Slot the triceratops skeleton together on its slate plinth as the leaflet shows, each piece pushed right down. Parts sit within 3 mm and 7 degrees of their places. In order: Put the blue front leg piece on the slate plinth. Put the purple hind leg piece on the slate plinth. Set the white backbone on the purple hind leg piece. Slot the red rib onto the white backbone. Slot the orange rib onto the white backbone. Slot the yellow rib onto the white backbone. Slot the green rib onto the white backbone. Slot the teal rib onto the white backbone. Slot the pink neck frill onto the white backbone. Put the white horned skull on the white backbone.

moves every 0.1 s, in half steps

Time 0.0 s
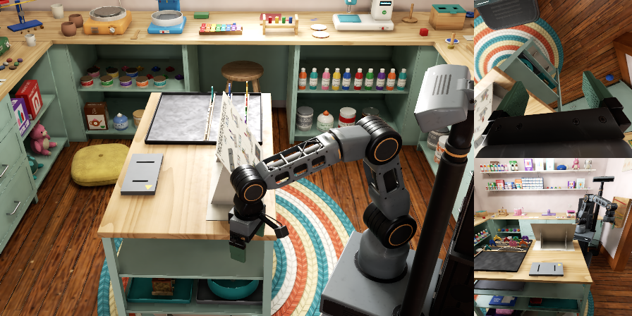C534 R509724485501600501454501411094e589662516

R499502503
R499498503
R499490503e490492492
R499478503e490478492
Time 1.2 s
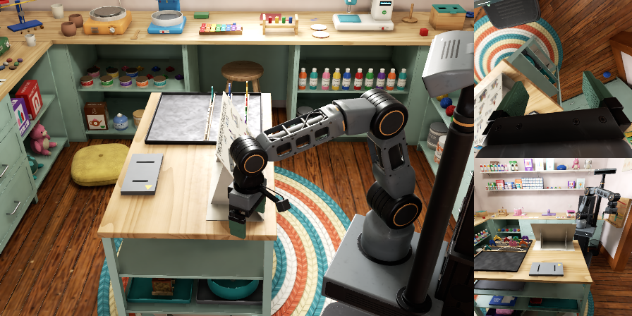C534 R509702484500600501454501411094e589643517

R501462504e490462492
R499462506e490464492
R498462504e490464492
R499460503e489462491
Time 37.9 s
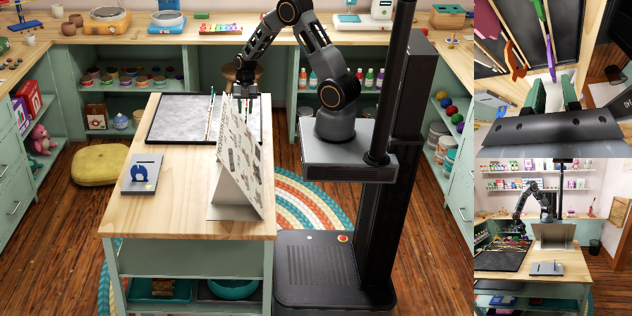C534 R509742693500595470600499498030e547632676

R497538499
R498536501
R497528502500500500493
R497520502
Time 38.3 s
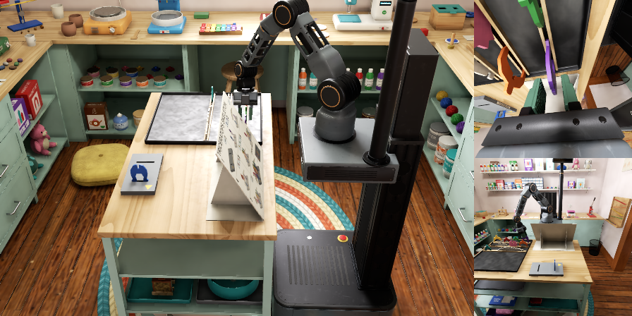C534 R510750692500595470600499497030e544635679

R495514503500500500493
R498508504500500500493
R498506504500500500493
hold
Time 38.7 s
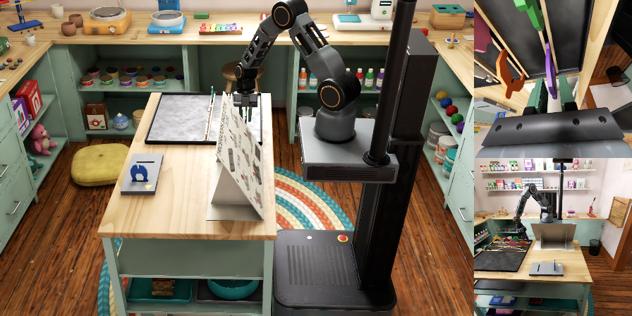C534 R510751692500595470600500497023e544636679

R495502503500500500493
R495502503
R497502502500500500494
hold
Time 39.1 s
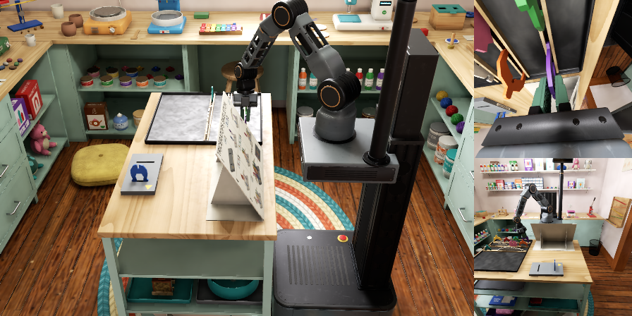C534 R510751692499596470600500497012e544636679

R497504502499500498497
hold
R497504502498500501497
hold
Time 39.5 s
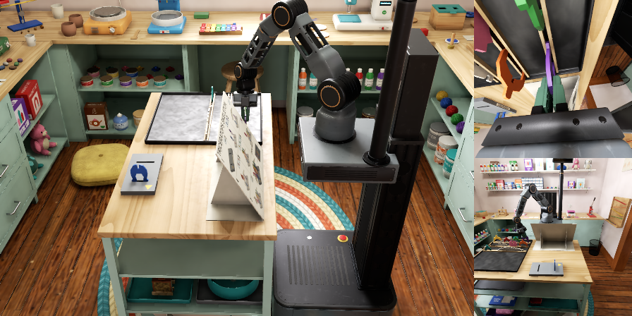C534 R510751692500595470600500497006e544636679

R497504502500500500500
hold
hold
R498500504
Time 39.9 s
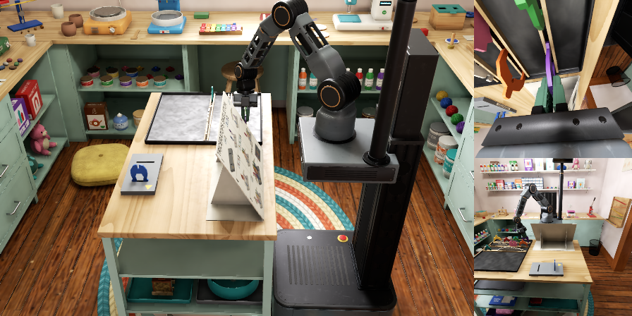C534 R510751692499595470600500497006e544636679

R498494504
R495484503
R495474503
R488464504500502500500
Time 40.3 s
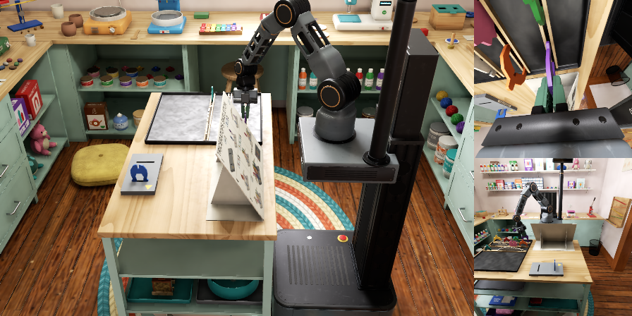C534 R509746692499595470600500497006e546634678

R482458505499506498500
R471450508499510498500
R460444508500514500500
R446438510500520500500
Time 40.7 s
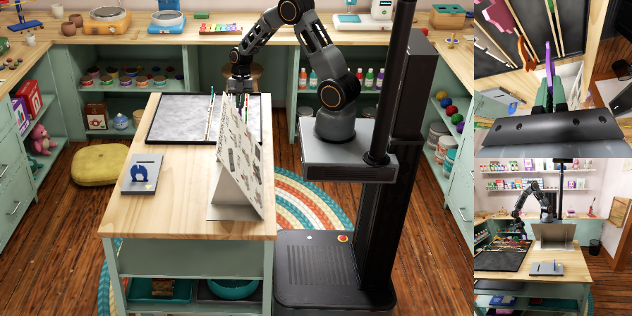C534 R503734693497596471599499488006e548630674

R436436513498524501500
R424438516498528501500
R412442517500534500500
R406454509500536500500
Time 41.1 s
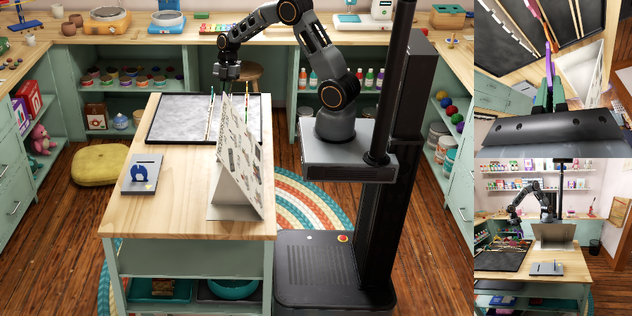C534 R487721696491596472594499466006e547630672

R403466501498538501500
R405478493498538501500
R407488484500538500500
R412502471501538502500
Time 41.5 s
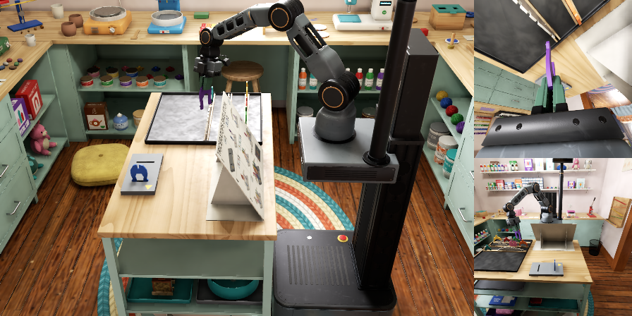C534 R467716693483596476581499441006e540634671

R414512460501538502500
R419522449498538501500
R421532438498538501500
R422540430501538502500
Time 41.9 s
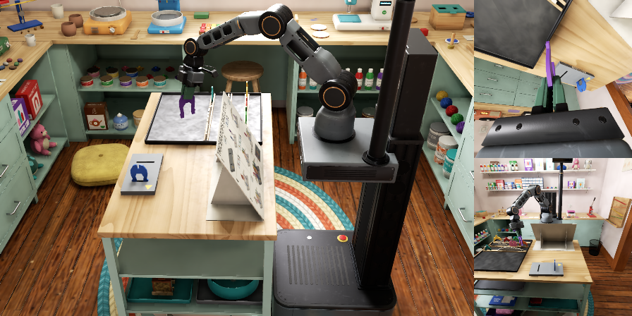C534 R451721681477596481561499421006e532639666

R426542427501536502500
R423544424500538500500
R425544426500538500500
R426544425500536500500
